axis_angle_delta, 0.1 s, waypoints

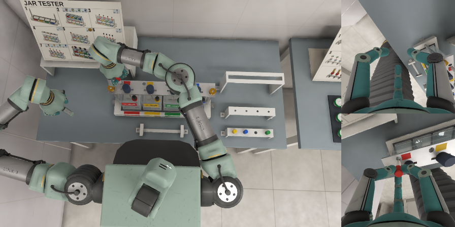R 478 190 290, 0 0 -100, -72 -70 0, 14, tips 0 -14 146, 13 8 146, -14 8 146. L 330 393 300, 0 -1 -100, 100 -2 0, 47, tips 0 31 147, 27 -16 147, -27 -16 147. Base. Camera 80 -44 1283, 24 0 -97, 3 -100 0

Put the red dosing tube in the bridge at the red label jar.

right position: 0.0 0.0 0.0; rotation: 0.06 0.61 -0.79 0.6; gripper: 0.1; thumb: 0.0 0.5 -0.2; index: -1.3 -0.5 -0.6; middle: 1.1 -0.4 -0.5
left position: 0.0 0.0 0.0; rotation: 0.70 -0.57 -0.44 0.2; gripper: 4.7; thumb: 0.0 -0.1 -0.1; index: 0.0 0.0 0.0; middle: 0.1 0.0 -0.1
base: 0.0 0.0 0.0
